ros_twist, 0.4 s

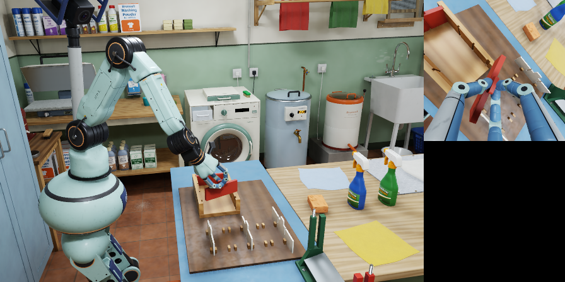R 453 -231 179, 58 18 -79, 28 -96 -1, 2, tips 0 -12 146, 5 6 143, -5 5 144. Base. Camera 151 -1335 787, 22 91 -36, 97 -25 -3

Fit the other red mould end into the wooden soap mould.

twist: {linear: {x: -0.004, y: 0.091, z: -0.033}, angular: {x: -0.02, y: 0.02, z: -0.76}}
gripper: {position: 0.025}
thumb: {thumb_x: 0.000, thumb_y: 0.000, thumb_z: 0.000}
index: {index_x: 0.000, index_y: 0.000, index_z: 0.000}
middle: {middle_x: 0.000, middle_y: 0.000, middle_z: 0.000}
cmd_vel: {linear: {x: 0.000, y: 0.000}, angular: {z: 0.000}}
